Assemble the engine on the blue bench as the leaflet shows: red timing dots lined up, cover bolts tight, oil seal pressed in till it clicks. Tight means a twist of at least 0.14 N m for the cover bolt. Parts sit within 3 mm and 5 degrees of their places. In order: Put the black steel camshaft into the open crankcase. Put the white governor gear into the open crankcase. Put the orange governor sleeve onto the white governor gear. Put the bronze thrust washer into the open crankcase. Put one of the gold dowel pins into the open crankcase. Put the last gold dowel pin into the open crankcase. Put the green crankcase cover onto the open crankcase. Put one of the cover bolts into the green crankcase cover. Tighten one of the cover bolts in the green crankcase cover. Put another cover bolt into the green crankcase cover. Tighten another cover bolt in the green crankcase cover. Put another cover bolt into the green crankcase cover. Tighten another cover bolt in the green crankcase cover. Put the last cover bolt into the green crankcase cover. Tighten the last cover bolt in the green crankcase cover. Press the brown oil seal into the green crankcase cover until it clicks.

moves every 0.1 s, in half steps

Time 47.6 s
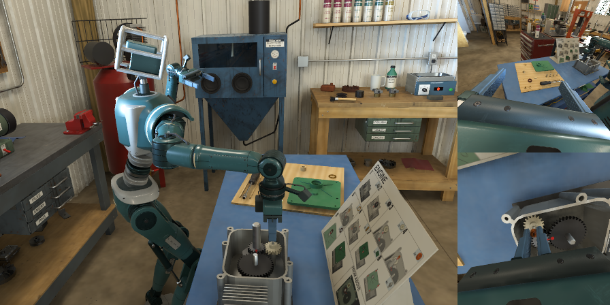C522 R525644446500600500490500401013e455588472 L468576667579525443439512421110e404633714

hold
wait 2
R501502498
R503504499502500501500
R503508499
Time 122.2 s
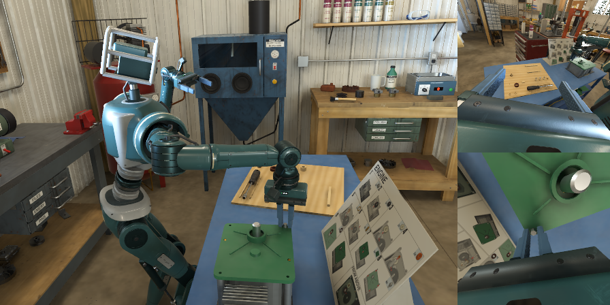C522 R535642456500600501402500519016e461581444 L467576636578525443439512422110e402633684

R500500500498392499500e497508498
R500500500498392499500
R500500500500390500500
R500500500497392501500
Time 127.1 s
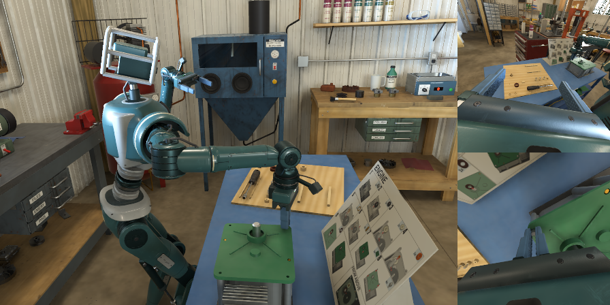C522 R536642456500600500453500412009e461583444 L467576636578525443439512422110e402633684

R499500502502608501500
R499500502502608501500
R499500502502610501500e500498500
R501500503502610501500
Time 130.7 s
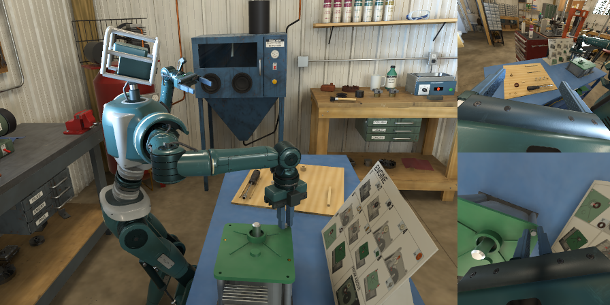C522 R536642456500600501583499556016e461585443 L467576636578525443439512422110e402633684

R500500500497392501500e503508499
R500500500500398500500
R500500500500436500500
R500500500500476500500
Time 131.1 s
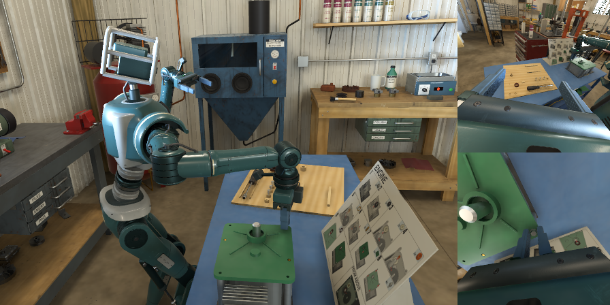C522 R535642456500600501531499595016e461586443 L467576636578525443439512422110e402633684

hold
hold
R500500500500502500484
hold
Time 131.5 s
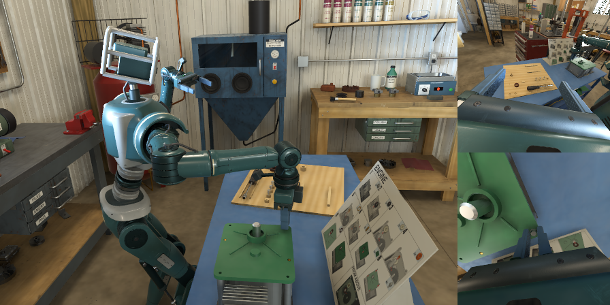C522 R535642456500600501529499596012e461586443 L467576636578525443439512422110e402633684

hold
hold
R500500500500508500500
R500500500500544500500
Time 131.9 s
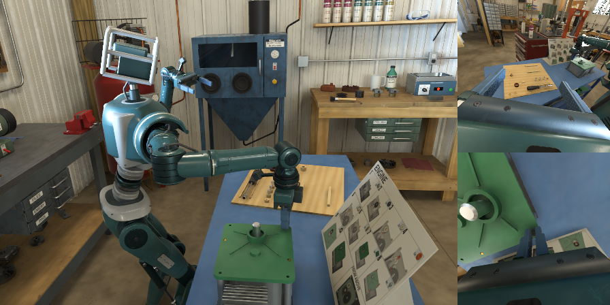C522 R535642456500600501531499595009e461586443 L467576636578525443439512422110e402633684

R500500500500584500500
R500500500500604500500
R500500500502608501500e500500500
R500500500503610499500
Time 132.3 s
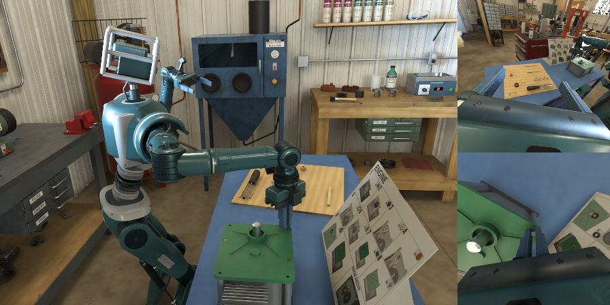C522 R535642456500600500585500553009e461585443 L467576636578525443439512422110e402633684

R500500500503610499500
R500500500500608500500e500500500
R500500500502608501500
R499500502502610501500
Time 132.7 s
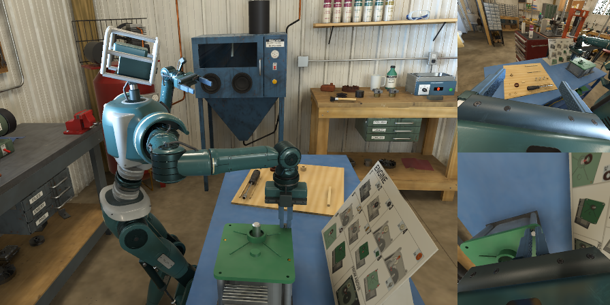C522 R535642456500600501597500475009e461585443 L467576636578525443439512422110e402633684

R499500502500610500500
R499500502500608500500e500500500
R499500502502608501500
R499500502503610499500
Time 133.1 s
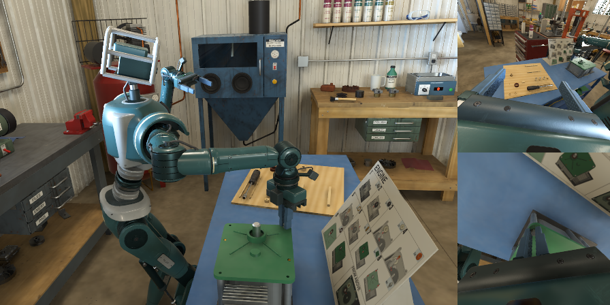C522 R536642456500600500549500413009e461584443 L467576636578525443439512422110e402633684

R499500502503610499500
R499500502502608501500e500498500
R499500502502608501500
R499500502502608501500
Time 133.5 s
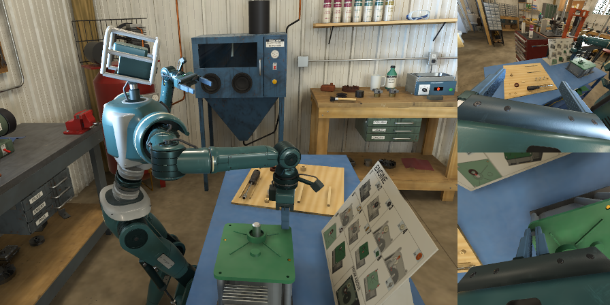C522 R536642456500600500471500404009e461583443 L467576636578525443439512422110e402632684

R499500502502610501500
R499500502502610501500e500500500
R499500502502608501500
R501500503503608499500
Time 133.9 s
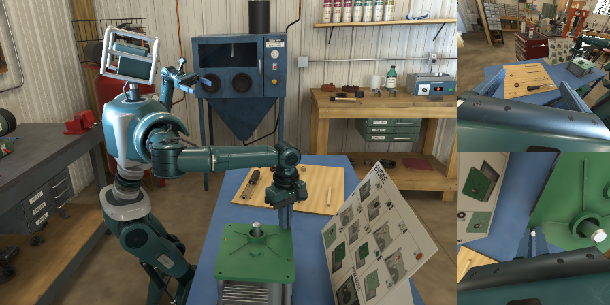C522 R535642456500600500411500455009e461582444 L467576636578525443439512422110e402633684

R501500503503608499500
R501500503503608499500e500500500
R501500503503610499500
R501500503503610499500
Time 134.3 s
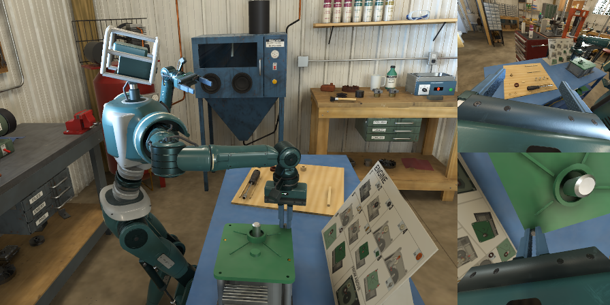C522 R535642456500600500406500533009e461581444 L467576636578525443439512422110e402633684

R501500503502602501510
R501500503502564501507
R500500500
hold
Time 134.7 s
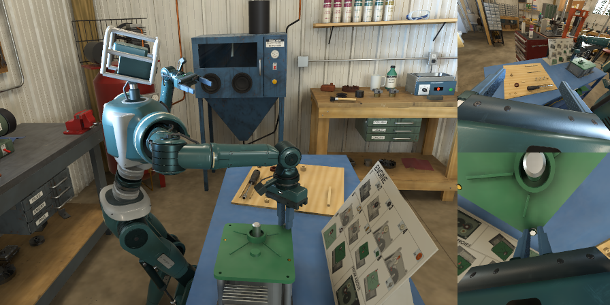C522 R536642456500600500432500573016e462580444 L467576636578525443439511422110e402633684

R499500497500492500500
R500500500500456500500
R500500500500416500500e501510498
R500500500498394499500
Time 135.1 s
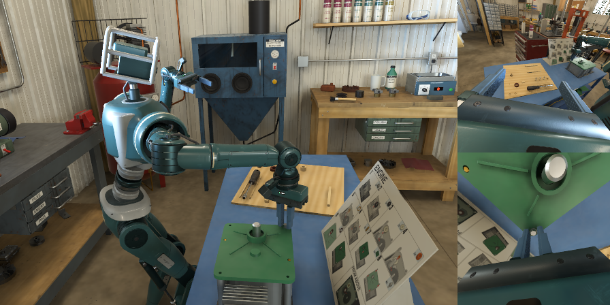C522 R535642456500600501413499549016e462581444 L467576636578525443439512422110e402633684

R500500500498392499500
R500500500498392499500
R500500500500390500500e501510498
R500500500500390500500
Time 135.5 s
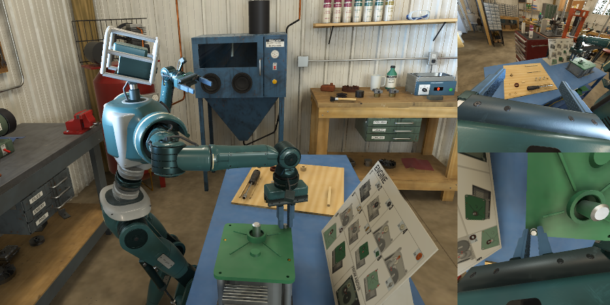C522 R535642456500600501404500471016e461582444 L467576636578525443439512422110e402633684

R500500500498392499500
R500500500498392499500
R500500500498390499500
R500500500498390499500e501510498
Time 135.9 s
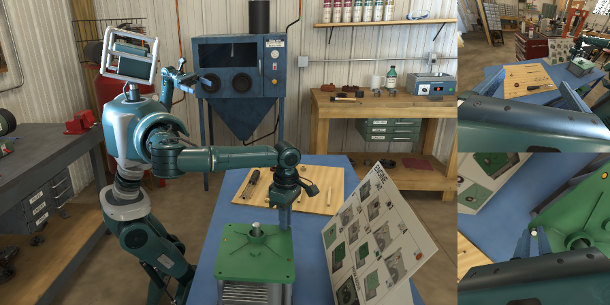C522 R535642456500600501455501411016e461582444 L467576636578525443439512422110e402633684

R500500500498392499500
R500500500500392500500
R498500499499392502500
R500500500497392501500
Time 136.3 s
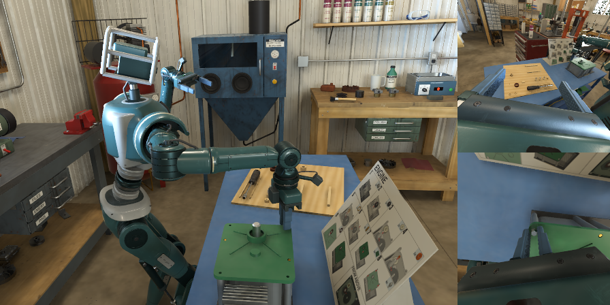C522 R535642456500600501533501406016e461584443 L467576636578525443439512422110e402633684

R500500500498390499500e497510498
R500500500500390500500
R500500500500392500500
R500500500498392499500
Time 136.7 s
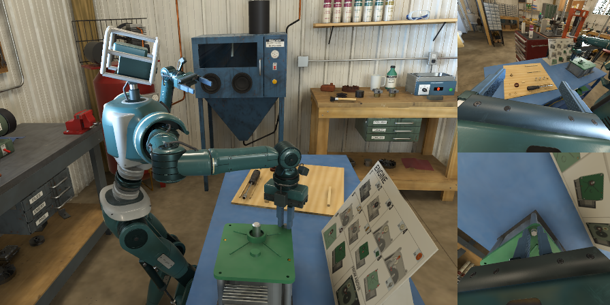C522 R535642456500600501591501459016e461585443 L467576636578525443439512422110e402633684

R500500500498392499500
R500500500498392499500
R500500500500392500500e503508499
R500500500500390500500
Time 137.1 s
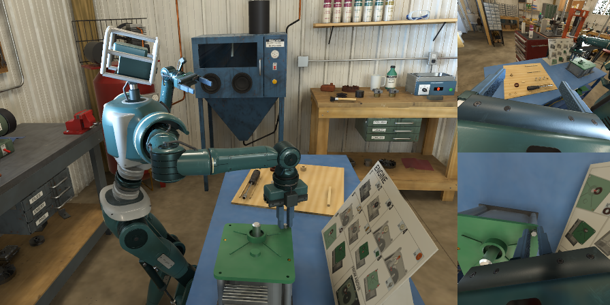C522 R535642456500600501593500537016e461585443 L467576636578525443439512422110e402633684

R500500500498390499500
R500500500497392501500
R500500500497400501500
R500502500500436500500e503508499
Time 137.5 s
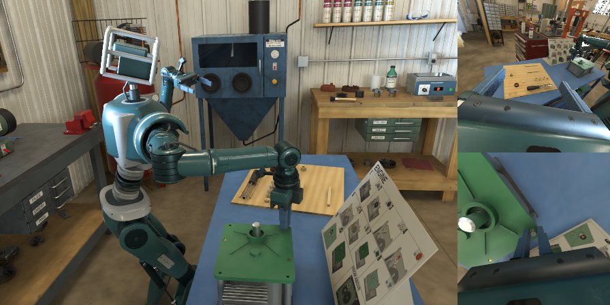C522 R535642456500600500540500592016e461585443 L467576636578525443439512422110e402633684

R500500500500476500500
hold
R500500500500500500500
hold
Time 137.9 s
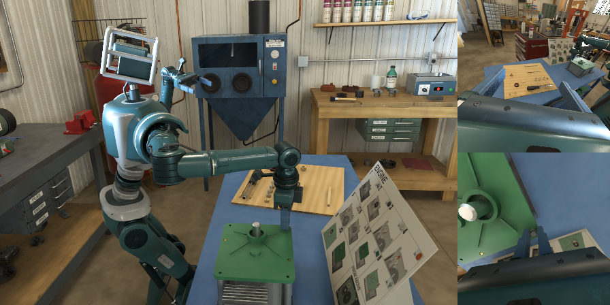C522 R535642456500600500529500596016e461586443 L467576636578525443439512422110e402633684

R500500500500500500484
hold
hold
hold
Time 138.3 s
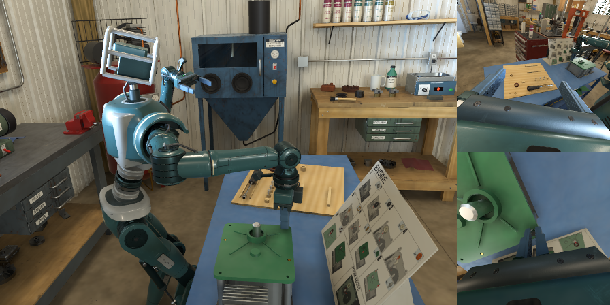C522 R535642456500600500529500596009e461586443 L467576636578525443439512422110e402633684

R502500501500508500500
R502500501500544500500
R502500501502584501500
R502500501503604499500
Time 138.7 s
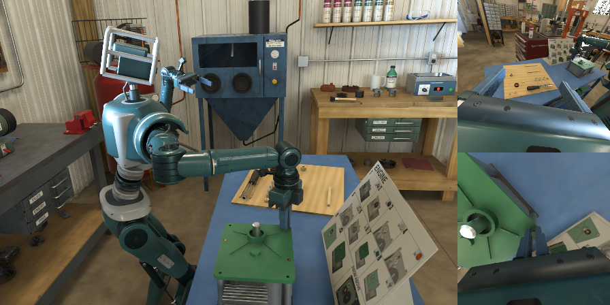C522 R535642456499600500566500575009e461586443 L467576636578525443439512422110e402633684

R500500500501608498500e498502499
R500500500500608500500
R500500500502610501500
R500500500503610499500
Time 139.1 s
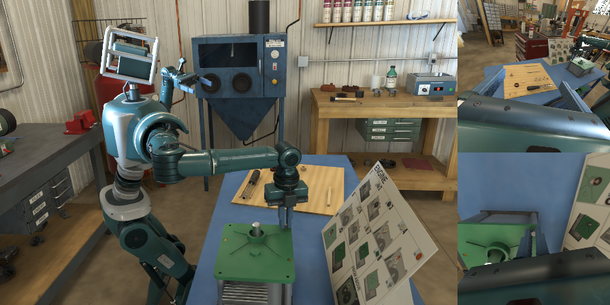C522 R535642456500600501600500505009e461585443 L467576636578525443439512422110e402633684

R500500500501608498500
R500500500500608500500
R500500500502608501500e500502500
R500500500502608501500
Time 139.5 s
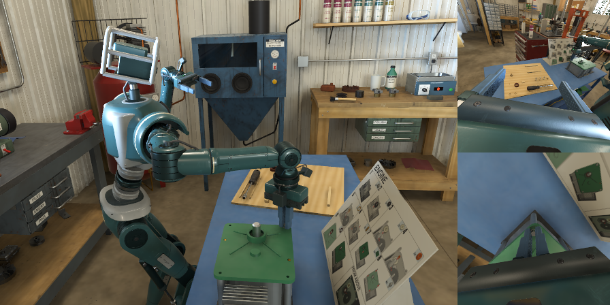C522 R536642456500600501573501432009e461584443 L467576636578525443439512422110e402633684

R499500502502608501500
R499500502500610500500
R499500502500610500500e496498499
R499500502502608501500
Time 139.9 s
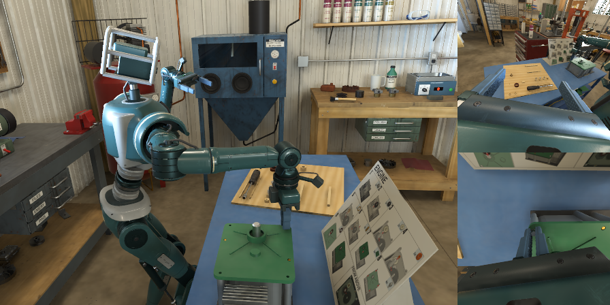C522 R536642456500600500501500400009e461584443 L467576636578525443439512422110e402633684

R499500502503608499500
R499500502503608499500
R499500502502608501500e500500500
R499500502502608501500
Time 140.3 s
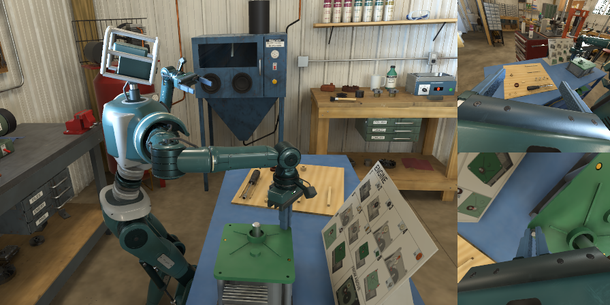C522 R536642456500600500429500430009e461583444 L467576636578525443439512422110e402633684

R499500502502608501500
R499500502502608501500
R501500503503608499500e500498500
R501500503503610499500
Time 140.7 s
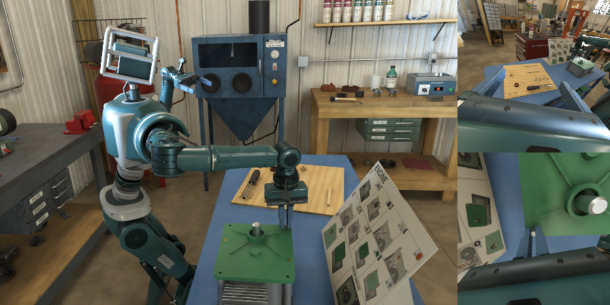C522 R535642456500600500400500502009e461582444 L467576636578525443439511422110e402633684

R501500503503610499500
R501500503503608499500
R501500503503600499510e500500500
R501500503502564501507
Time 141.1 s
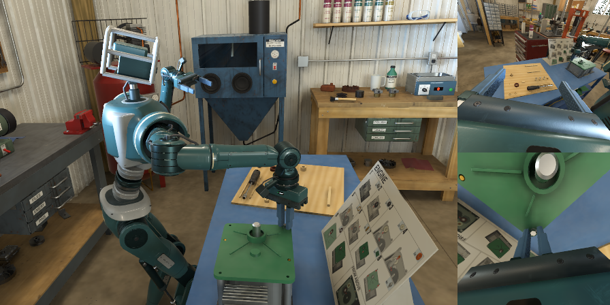C522 R535642456500600500428500569018e461581444 L467576636578525443439512422110e402633684

R500500500502524501500
hold
R500500500500492500500
R500500500498454499500
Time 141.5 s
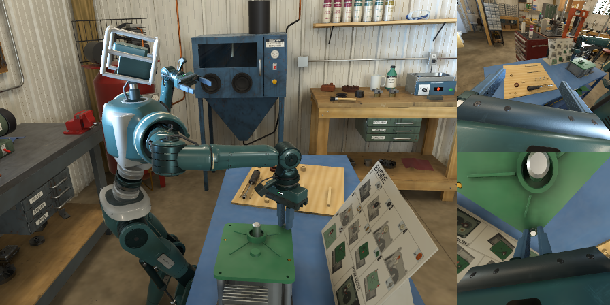C522 R535642456500600501427499569016e462581444 L467576636578525443439512422110e402633684

R500500500498414499500
R498500499498396499500
R500500500500392500500e498506499
R500500500500392500500
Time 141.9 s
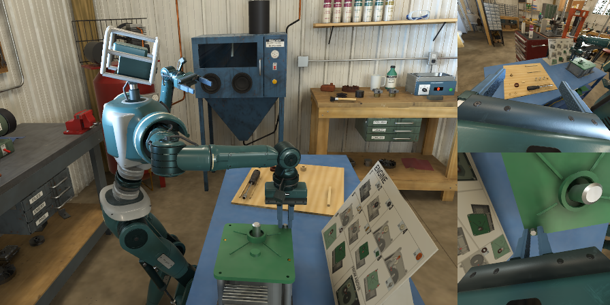C522 R535642456500600501400500499016e461581444 L467576636578525443439512422110e402633684

R500500500498392499500
R500500500498390499500e497508498
R500500500498390499500
R501500498497392501500
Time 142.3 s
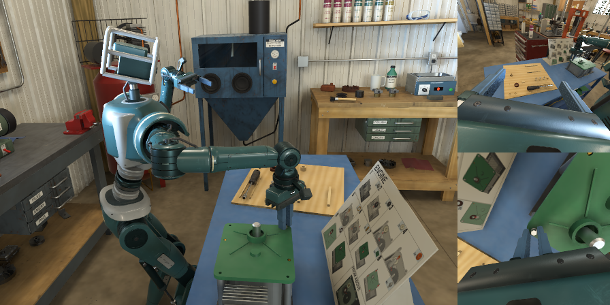C522 R535642456500600501431501427016e461583444 L467576636578525443439512422110e402633684

R501500498497392501500
R500500500500390500500e503506499
R500500500500390500500
R500500500498392499500
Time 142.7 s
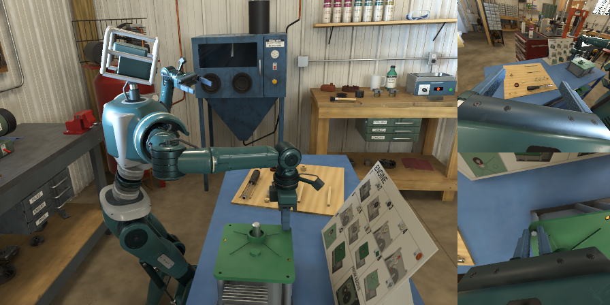C522 R536642456500600501505501400016e461583444 L467576636578525443439512422110e402633684

R500500500498392499500e498506499
R500500500500392500500
R500500500500392500500
R500500500498390499500
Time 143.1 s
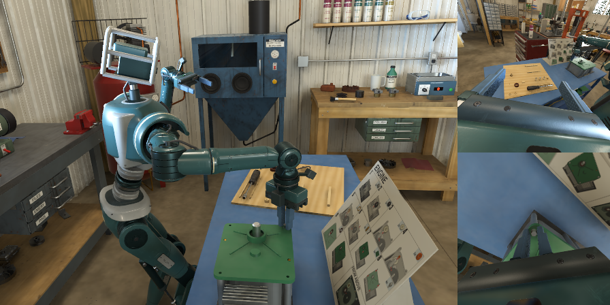C522 R536642456500600501575501434016e461584443 L467576636578525443439512422110e402633684

R500500500498390499500e498504499
R500500500498392499500
R500500500500392500500
R498500499499392502500e503508499
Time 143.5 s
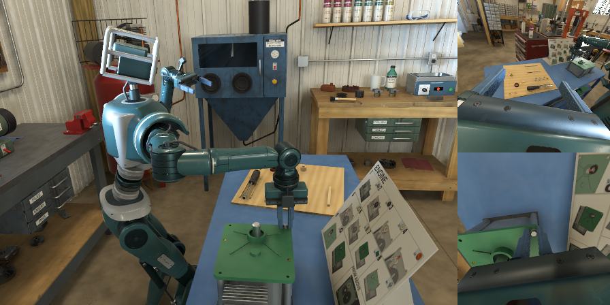C522 R535642456500600501600500509016e461585443 L467576636578525443439512422110e402633684

R500500500498392499500
R500500500498390499500
R500500500497390501500
R500500500499392502500
